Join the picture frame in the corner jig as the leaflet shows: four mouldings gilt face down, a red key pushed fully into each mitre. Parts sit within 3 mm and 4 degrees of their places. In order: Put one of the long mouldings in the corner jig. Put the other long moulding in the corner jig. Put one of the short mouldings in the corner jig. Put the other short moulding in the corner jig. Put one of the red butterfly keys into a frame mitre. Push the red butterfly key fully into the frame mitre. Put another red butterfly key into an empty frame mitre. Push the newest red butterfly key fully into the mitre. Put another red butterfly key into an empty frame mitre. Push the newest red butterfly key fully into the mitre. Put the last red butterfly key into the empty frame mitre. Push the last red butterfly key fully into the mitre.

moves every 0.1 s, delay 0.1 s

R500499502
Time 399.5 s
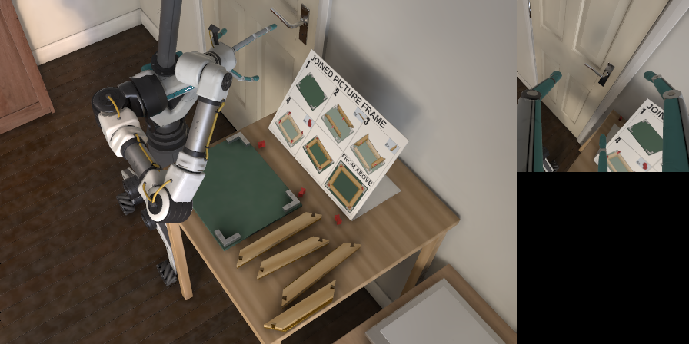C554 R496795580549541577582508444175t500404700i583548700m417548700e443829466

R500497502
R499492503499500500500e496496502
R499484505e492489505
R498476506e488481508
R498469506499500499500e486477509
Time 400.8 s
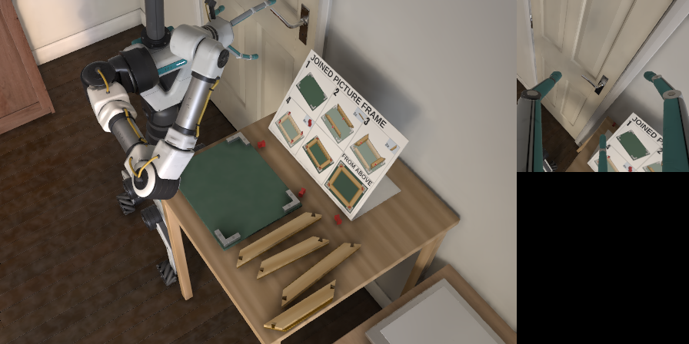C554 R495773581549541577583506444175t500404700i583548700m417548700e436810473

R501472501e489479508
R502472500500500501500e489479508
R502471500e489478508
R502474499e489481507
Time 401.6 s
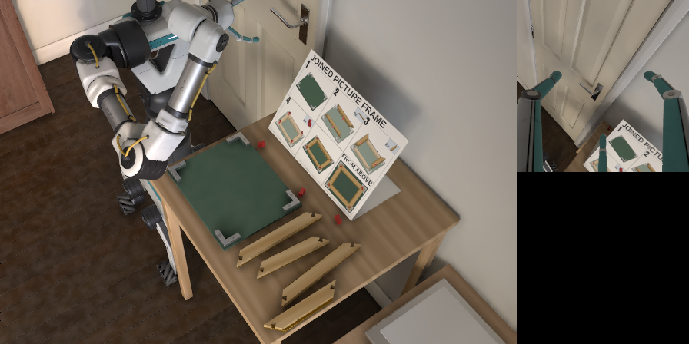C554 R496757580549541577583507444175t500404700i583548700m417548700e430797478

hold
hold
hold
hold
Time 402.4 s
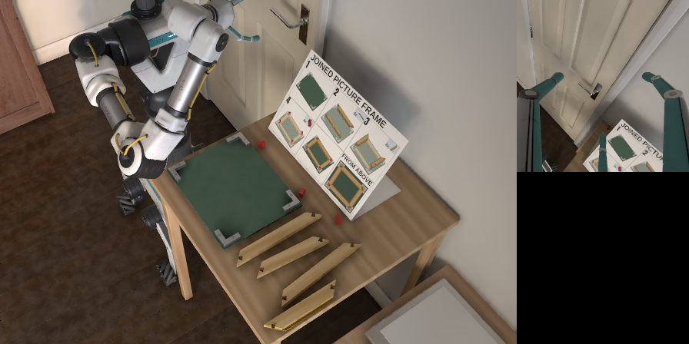C554 R496757579550542576582506443163t500412700i576544700m424544700e429795478

R503502486486510495500t500511500i491495500m509495500
R504507480481513495500t500511500i490495500m510495500
R505514475478515495500t500511500i491494500m509494500
R507520472475517496500t500511500i491494500m509494500
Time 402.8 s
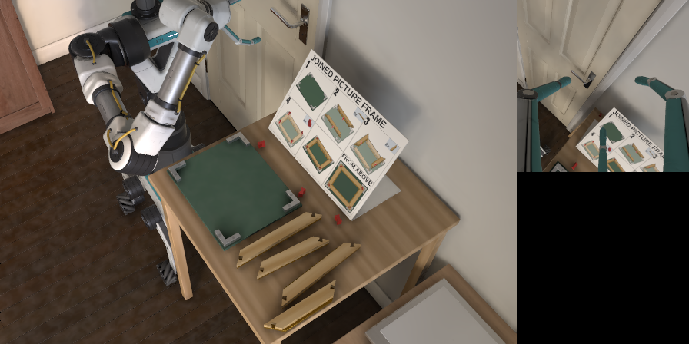C554 R498759574559549564576493435138t500425700i565538700m435538700e425789476

R508525469475517498500t500511500i491494500m509494500
R509528467476518499500t500511500i490495500m510495500
R510530465478517500500t500511500i490495500m510495500
R511531465479516502500t500511500i490495500m510495500
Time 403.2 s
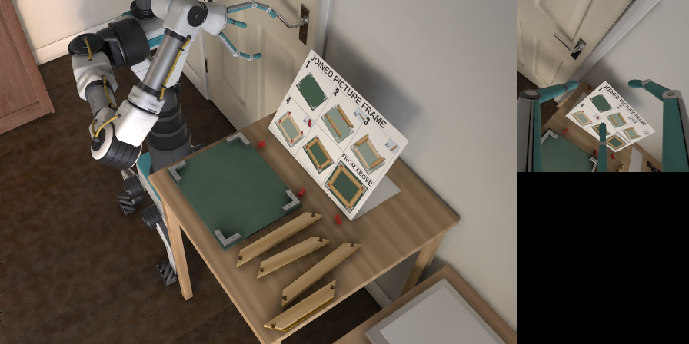C554 R502770560571562532560470426106t500441700i552530700m448530700e415775473

R511532464481515503500t500511500i490494500m510494500
R512532463483514504500t500512500i490494500m510494500
R512532461486513505500t500512500i490494500m510494500
R512532460488512506500t500512500i490494500m510494500
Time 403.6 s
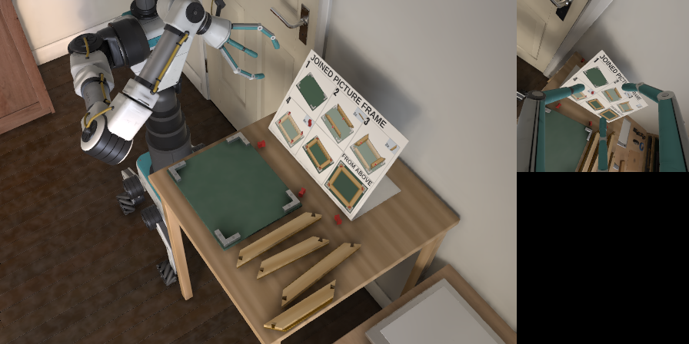C554 R506781545572569508549457424077t500457700i539523700m461523700e412771473

R512532459489511506500t500505500i491495500m509495500
R512532458491510507500t500504500i495497500m505497500
R512532457493508508500t500503499i497498499m503498499
R512532456495507509500t500510498i491495498m509495498
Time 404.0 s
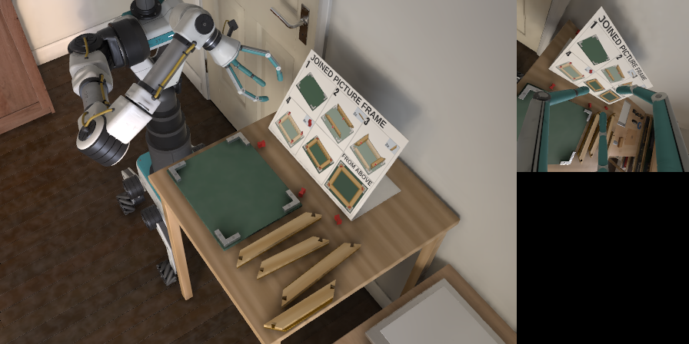C554 R509792530567574492544452424059t500464700i531518700m469518700e410772472

R512533455496506510500t500501500i499500500m501500500
R512532455498505510500t500498501
R511532454499505510500t500495501i504502501m496502501
R510533453500504511500
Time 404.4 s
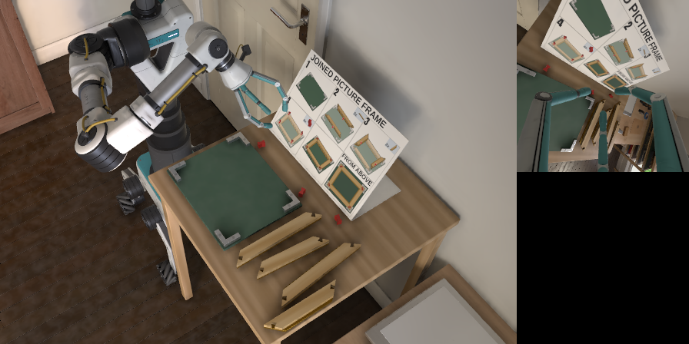C554 R513803515558581486544455422056t500465700i530518700m470518700e409777471

R510533453501503512500m499500500
R509533453502502513500
R509533453503501513500
R508533452504501514500
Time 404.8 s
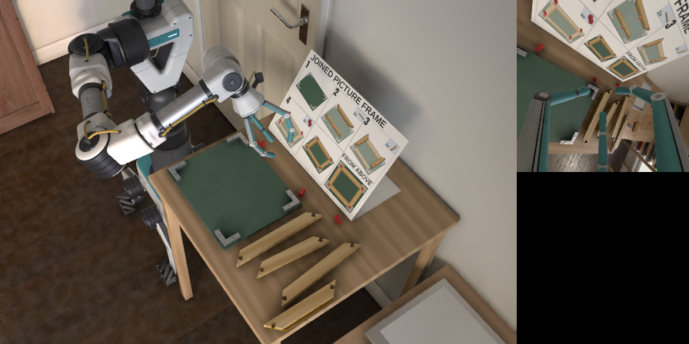C554 R515814501547587486548462421057t500465700i530517700m470518700e408780471

R507533452504500514500
R506534453504500515500
R505534453504500515500
R505534453504500515500
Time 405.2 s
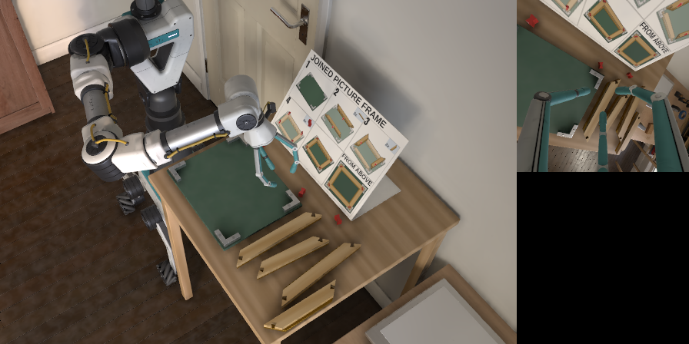C554 R516826485532594491553475419057t500465700i530517700m470518700e411784471

R504534453505500516500
R503534454505500516500
R503534457504500515500
R502532462503500514500
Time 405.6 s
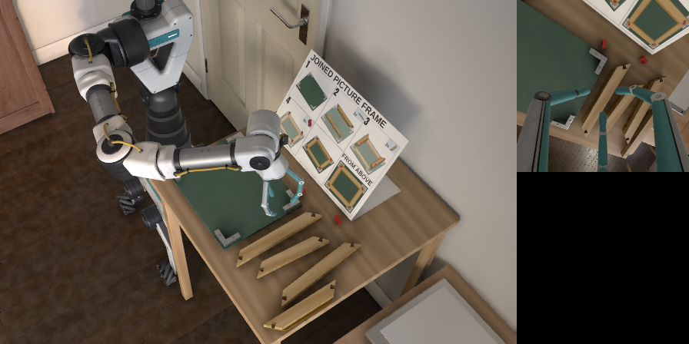C554 R517839468512599498557491418057t500465700i530517700m470518700e421786475

R502527470502501511500
R501521477501501509500
R501514486
R500508492500500503500
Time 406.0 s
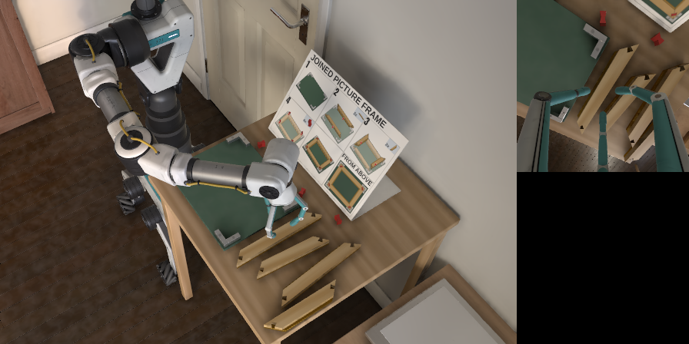C554 R516847459501600500556500417057t500465700i530517700m470518700e429787479

hold
hold
hold
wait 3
R500498503
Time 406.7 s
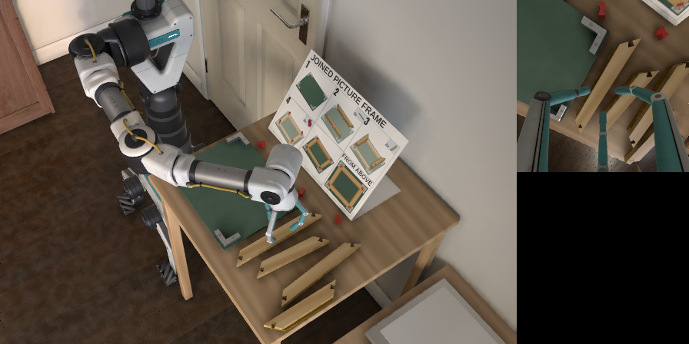C554 R516848458500600500557501418057t500465700i530517700m470518700e430787479

R500497503
hold
hold
hold
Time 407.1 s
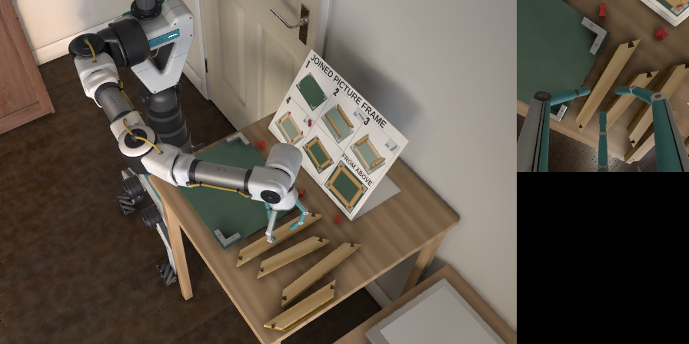C554 R516848458500600500557500418057t500465700i530517700m470518700e430787479

hold
R501502501499501500500
R501506501
R501514501
R500520501500501500500
R500525501
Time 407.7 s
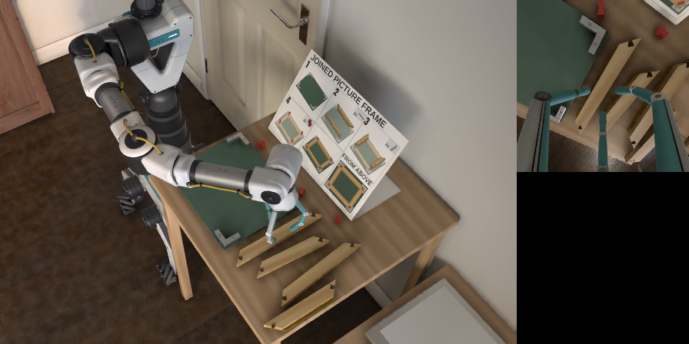C554 R517851458500600500556500417057t500465700i530517700m470518700e430789479

R500526501
R500522501
R500515501t500503500i498499500m502499500
R500509502t500508500i493496500m507496500
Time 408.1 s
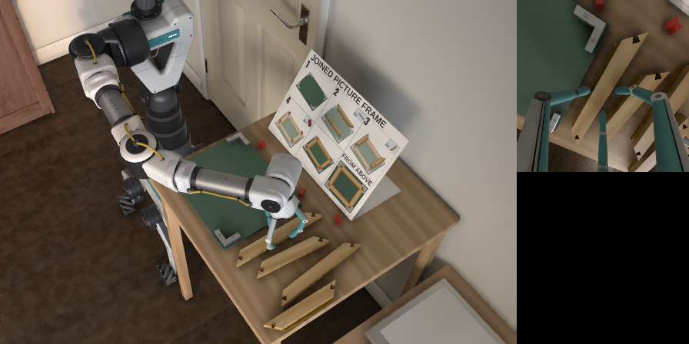C554 R517859458500600500555500417057t500465700i530517700m470518700e430793479

R500505502t500512500i490494500m510494500
Rt500502499i497498499m503498499
Rt500506498i493495498m507495498
Rt500512496i486490495m514490495
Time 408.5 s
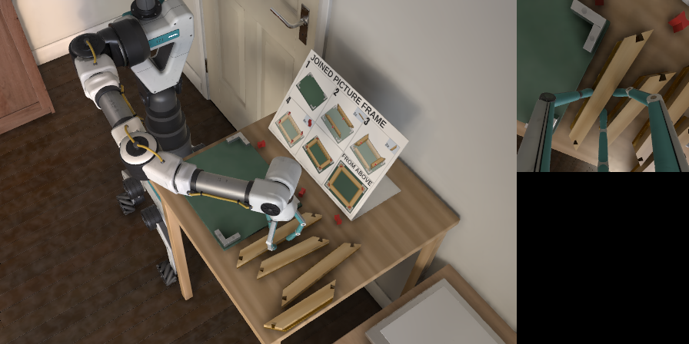C554 R517861458500600500555500417044t500471699i523514699m476515699e430794479

Rt500517495i483488494m517488494
R500499502i488489495m512489495
Rt500521495i492488497m508488497
R500497502t500518496i494487497m505487497
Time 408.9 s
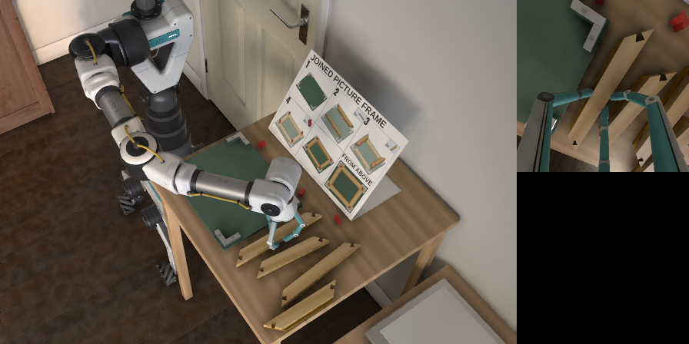C554 R517861458500600500555500417031t500472698i514513697m486513697e430794479

R500495501i495485497m505486497
R500487501
R500476502i489490495m512490495
R497466503500502500500
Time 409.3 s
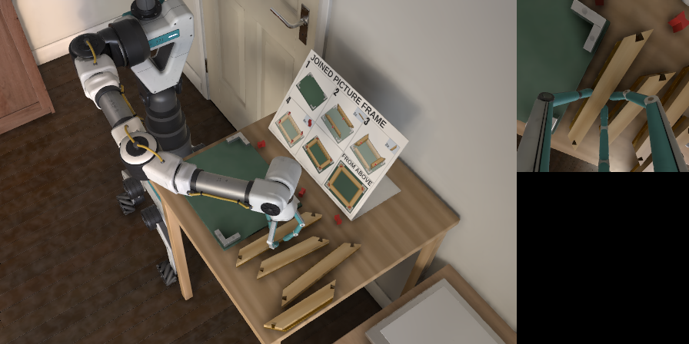C554 R516859458500600500555500417031t500471699i514511697m486512697e430792479

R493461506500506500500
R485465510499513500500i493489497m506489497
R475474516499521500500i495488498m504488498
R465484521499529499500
